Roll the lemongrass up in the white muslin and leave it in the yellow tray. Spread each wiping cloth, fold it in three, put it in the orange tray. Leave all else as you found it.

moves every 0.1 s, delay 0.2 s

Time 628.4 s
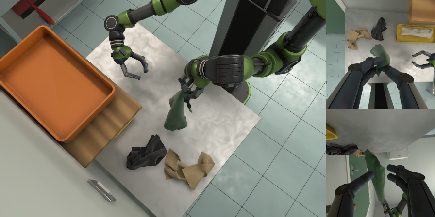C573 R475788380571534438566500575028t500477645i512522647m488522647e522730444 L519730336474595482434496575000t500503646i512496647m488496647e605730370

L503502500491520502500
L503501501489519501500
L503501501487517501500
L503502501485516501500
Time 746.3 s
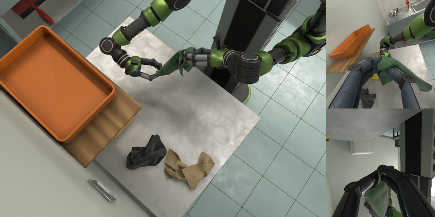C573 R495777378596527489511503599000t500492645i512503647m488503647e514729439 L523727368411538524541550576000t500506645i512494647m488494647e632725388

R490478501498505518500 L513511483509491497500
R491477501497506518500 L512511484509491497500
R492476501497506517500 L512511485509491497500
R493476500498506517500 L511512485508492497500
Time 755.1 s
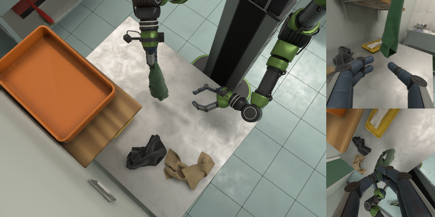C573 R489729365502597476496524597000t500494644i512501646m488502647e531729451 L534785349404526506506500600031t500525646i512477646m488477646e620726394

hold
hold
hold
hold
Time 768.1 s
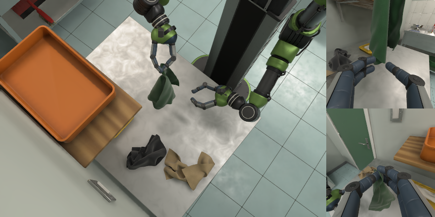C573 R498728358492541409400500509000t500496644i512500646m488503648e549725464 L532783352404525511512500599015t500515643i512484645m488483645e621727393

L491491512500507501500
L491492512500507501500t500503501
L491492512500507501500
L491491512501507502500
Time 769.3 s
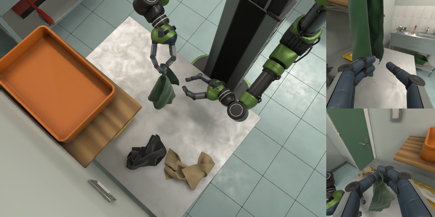C573 R498728358492541409400500509000t500496644i512500646m488503648e549725464 L524777361407521529529500596023t500521646i512480647m488480647e622728387

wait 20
L498500501
L495501502
L491501502
L488502503
L487502503
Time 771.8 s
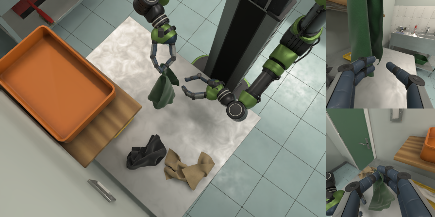C573 R498728358492541409400500509000t500496644i512500646m488503648e549725464 L523777362407521529529500596023t500521646i512480647m488480647e622728386

L486502504
L486502504
L486502504
L486502504
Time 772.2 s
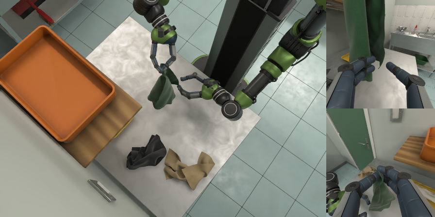C573 R498728358492541409400500509000t500496644i512500646m488503648e549725464 L518778363407521529529500596023t500521646i512480647m488480647e621728383

L486502504
L489501503
L492501502
hold
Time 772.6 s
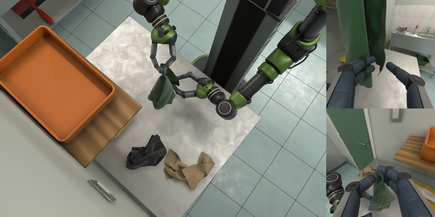C573 R498728358492541409400500509000t500496644i512500646m488503648e549725464 L513778364407521529529500596023t500521646i512480647m488480647e619729381

hold
hold
hold
hold
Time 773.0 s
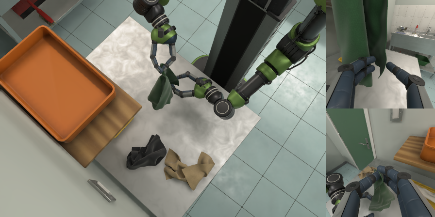C573 R498728358492541409400500509000t500496644i512500646m488503648e549725464 L512779364407521529529500596023t500521646i512480647m488480647e619729380

hold
hold
hold
hold
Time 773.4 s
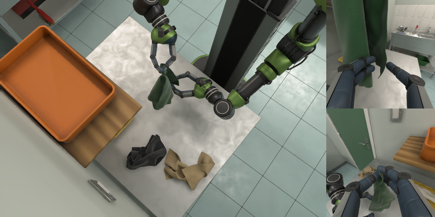C573 R498728358492541409400500509000t500496644i512500646m488503648e549725464 L512779364407521529529500596023t500521646i512480647m488480647e619729380

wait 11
Lt500499500i500502500m500501500
L501500501t500495500i500506500m500505500
L501500502
Lt500495500i500506500m500506500
L501499502t500495500i500506500m500506500
L501499502t500495500i500506500m500506500
Lt500495500i500506500m500506500
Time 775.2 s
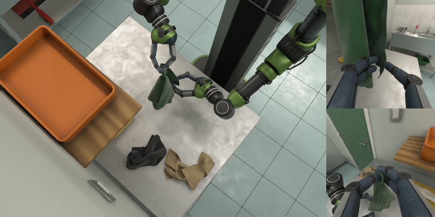C573 R498728358492541409400500509000t500496644i512500646m488503648e549725464 L512779365407521529529500596012t500516646i512486647m488486647e619729380

Lt500495500i500506500m500506500
Lt500495500i500506500m500506500
Lt500495500i500506500m500506500
Lt500494499i500506499m500507499
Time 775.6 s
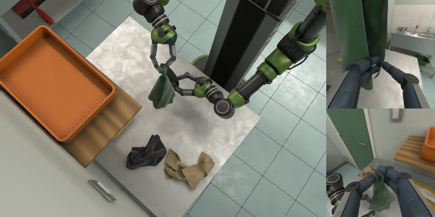C573 R498728358492541409400500509000t500496644i512500646m488503648e549725464 L512779365407521529529500596000t500510646i512493647m488493647e619729380

Lt500493497i500507497m500506497
Lt500483492i500515493m500514493
Lt500474486i500522489m500521489
Lt500472484i500524487m500523488
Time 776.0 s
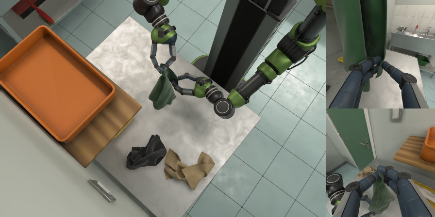C573 R498728358492541409400500509000t500496644i512500646m488503648e549725464 L512779365407521529529500596000t500509647i512494648m488494648e619729380

Lt500474484
hold
hold
hold
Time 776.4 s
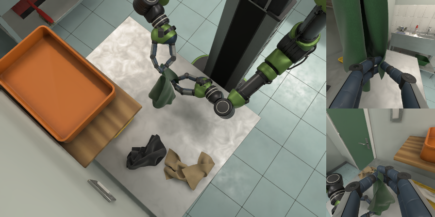C573 R498728358492541409400500509000t500496644i512500646m488503648e549725464 L512779365407521529529500596000t500507646i512496648m488496647e619729380

hold
R500499502500502498500 L503499499498500499500
R498500503502505495500 L505498497495500498500
R497500506503508491500 L508496494491500496500
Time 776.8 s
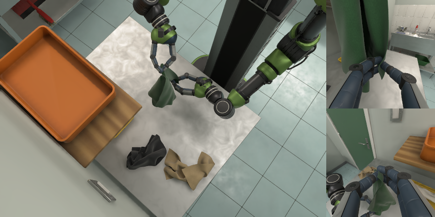C573 R498728358492541409400500509000t500496644i512500646m488503648e549725464 L512779365407521529529500596000t500507646i512496648m488496647e619729381

R496501507504511489500 L511495492489500495500
R495501508505512487500 L512494491487499494500
R495502508505513486500 L512493490487499494500
R495502508505513486500 L512493490486499494500
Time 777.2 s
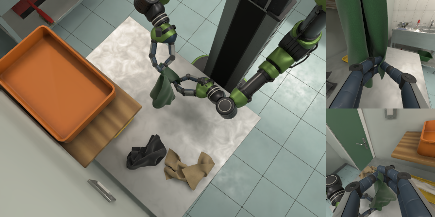C573 R496729360487545412402510519000t500496644i512501646m488503648e552724466 L515778362408528526530508595000t500507646i512496648m488496647e622728384

R495503508505514486500 L511492490486499494500
R496504508506513486500 L511492490487499494500
R496505508506513486500 L510491490487499494500
R496505508506513486500 L510491490487499494500
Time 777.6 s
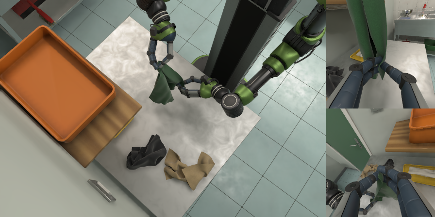C573 R494730362482553417410525535000t500496644i512501646m488502648e554723467 L519775359410538520530522593000t500507645i512496648m488496647e626727387

R496505507505514486500 L510490491486499494500
R497505507505514487500 L509490491486499494500
R497506507505513487500 L509490491487499494500
R497506507505513486500 L509490491487499494500
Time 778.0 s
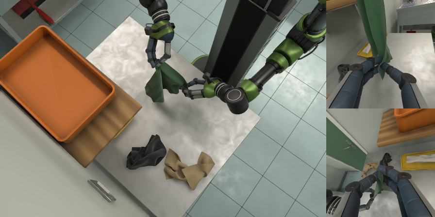C573 R492732365480562424422536551000t500496644i512502647m488502647e556721469 L522773355413547512531534589000t500507645i512496648m488496647e629726390

R497506507506513486500 L509489491487499494500
R498506506506513486500 L508489492486499494500
R498507506506513486500 L507489491486499493500
R499508506505514486500 L507488492486499493500
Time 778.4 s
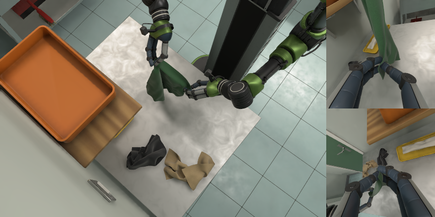C573 R491735367479570432438544565000t500496644i512502647m488502647e557721471 L526769352416555503533546583000t500507645i512496648m488496647e632725392

R498508506505514486500 L507488492487499494500
R499508506505514486500 L507488492487500494500
R499508506506513486500 L506488492487500494500
R500509505506513487500 L506487492487499494500
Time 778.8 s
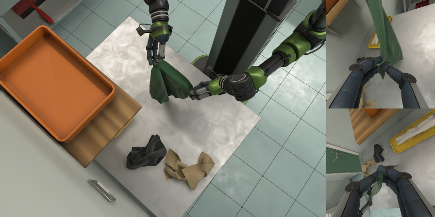C573 R491738370482578440457549576000t500496644i512502647m488501647e557720472 L528765348421561493536556575000t500507645i512496648m488496647e635724391

R499509505506513487500 L505487493487499494500
R500509504505513486500 L505486493486499494500
R500509504505513486500 L504486493486499494500
R501510504505513486500 L504486494486499494500
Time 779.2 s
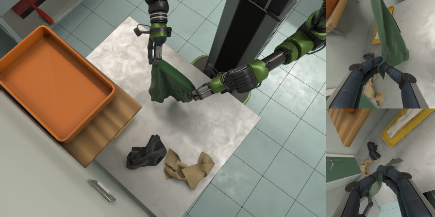C573 R491741372486584448478549585000t500496644i512502647m488501647e556720473 L530761345425564483540564566000t500506645i512496648m488496647e637724390

R501511504506513486500 L504486494487499494500
R501511504506514486500 L503486494487499494500
R502511504506514486500 L503486494487499494500
R503511504506513486500 L502486495486499494500
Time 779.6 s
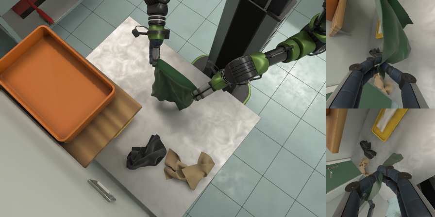C573 R491745373494589455500545589000t500496644i512502647m488501647e554721473 L532757343430566471544571555000t500506645i512496648m488496647e638724386

R503510503505513487500 L502486495487499494500
R502509502504511489500 L501488496489499495500
R502506501503508492500 L501491498492500496500
R501504501
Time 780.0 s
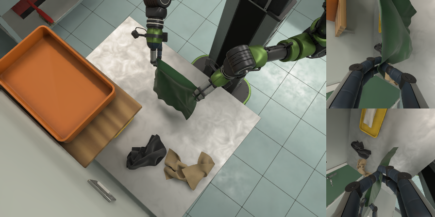C573 R492749374502592461521537590000t500496644i512502647m488500647e552722473 L532752340435565460549576544000t500506645i512496648m488496647e638725382

hold
hold
hold
hold
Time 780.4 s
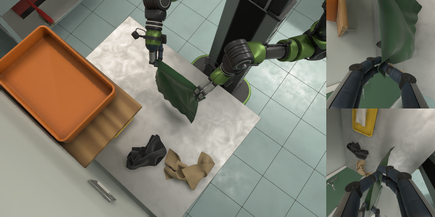C573 R492750374505593463527534590000t500496644i512502647m488500647e552722473 L532750340437564457551576540000t500506645i512496648m488496647e638725381

hold
hold
hold
hold
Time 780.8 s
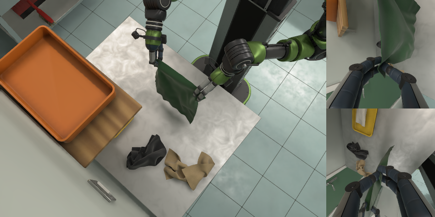C573 R492750374505593463527534590000t500496644i512502647m488500647e552722473 L532750340437564457551576540000t500506645i512496648m488496647e638725381

hold
hold
hold
hold
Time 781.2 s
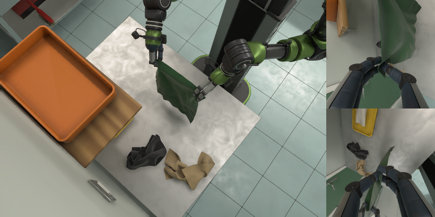C573 R492750374505593463527534590000t500496644i512502647m488500647e552722473 L532750340437564457551576540000t500506645i512496648m488496647e638725381

hold
hold
hold
hold
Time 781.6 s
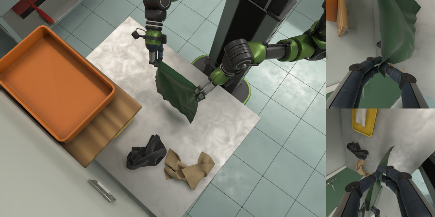C573 R492750374505593463527534590000t500496644i512502647m488500647e552722473 L532750340437564457551576540000t500506645i512496648m488496647e638725381

hold
hold
hold
R500503501 L500504500
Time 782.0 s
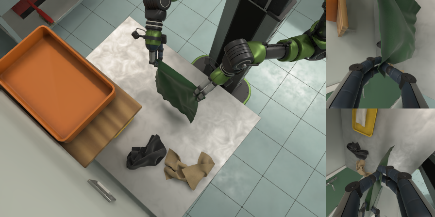C573 R492750374505593463527534590000t500496644i512502647m488500647e552722473 L532750340437564457551576540000t500506645i512496648m488496647e638725381

R500508501 L500508500
R499514501 L499514501
R498519501 L499519501
R496522498 L497522498500499499500
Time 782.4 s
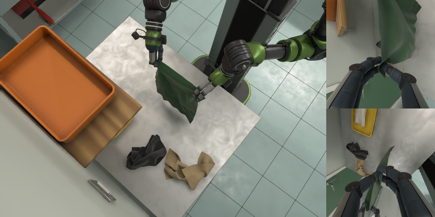C573 R492752375505593463527534590000t500496644i512502647m488500647e552722473 L532753340437564457551576540000t500506645i512496648m488496647e638725381

R494523495 L495523494501499498500
R490521489501500501500 L490521488502499497500
R486519484 L486519484502499497500
R484517481 L483517481502499497500
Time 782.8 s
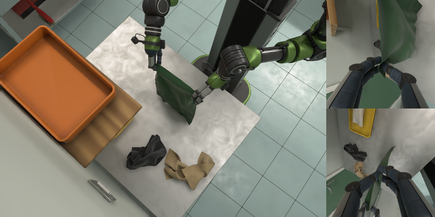C573 R490760373505593463527534590000t500496644i512502647m488500647e551722471 L530760338438566457552575541000t500506645i512496648m488496647e636725381

R483516480501501501500 L483516480
R483517481 L483516481502499497500
R485518482 L485517482502499497500
R486519484501500501500 L485518483502499497500
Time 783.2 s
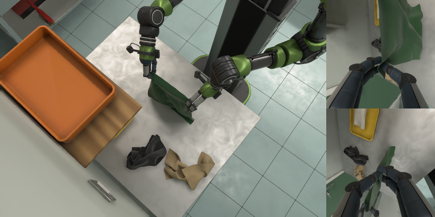C573 R484766366504593465527533590000t500496644i512502647m488500647e545726466 L524767331441569458554573543000t500506645i512496648m488496647e627728379

R486520484 L486520484502499497500
R487521484501500502500 L487521484502499497500
R487521485 L488521485502499497500
R490517488 L490517488502500497500
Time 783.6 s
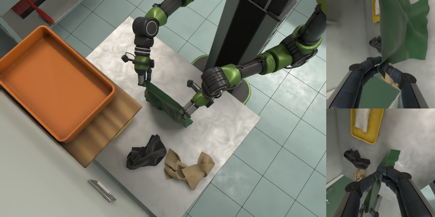C573 R479774360503594466527532591000t500496644i512502647m488500647e539728460 L519774326444572459556569546000t500506645i512496648m488496647e618729376

R493512492 L493512492
R497507496 L496506496501500499500
hold
hold
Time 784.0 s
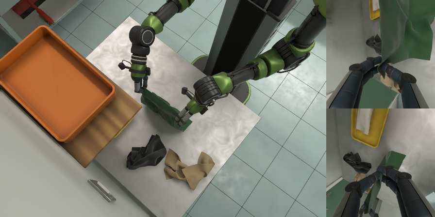C573 R476779357502594466526532591000t500496644i512502647m488500647e536728457 L516779322446574460558567547000t500506645i512496648m488496647e613730374

R501499501
hold
L501500500
hold
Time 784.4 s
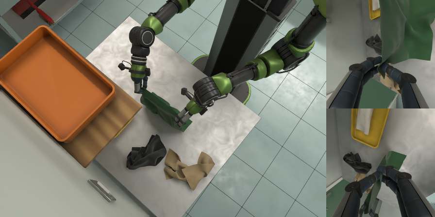C573 R476779357502594466526532591000t500496644i512502647m488500647e536728457 L516779322446574460558567547000t500506645i512496648m488496647e613730374

hold
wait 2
R499499499 L500499499
R497499497501501500500 L498499497
R495499494 L495499494
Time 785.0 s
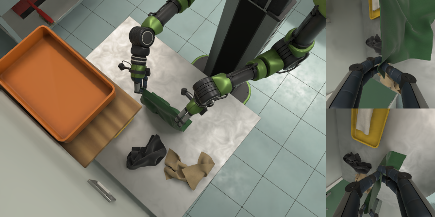C573 R476779356502594466526532591000t500496644i512502647m488500647e536728456 L516779322446574460558567547000t500506645i512496648m488496647e613730374

R494499492501502501500 L494499492
R492499492501502501500 L493498491
R492498491501502501500 L493499490
R492498491501502501500 L493498490
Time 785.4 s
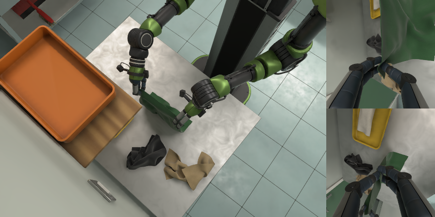C573 R473779354501594467528531591000t500496644i512502647m488500647e534729454 L514779319446575460558567547000t500506645i512496648m488496647e610730373

R493498491501502500500 L493498490
R494498493501502500500 L495499493
R496499495 L496499495
L498499497
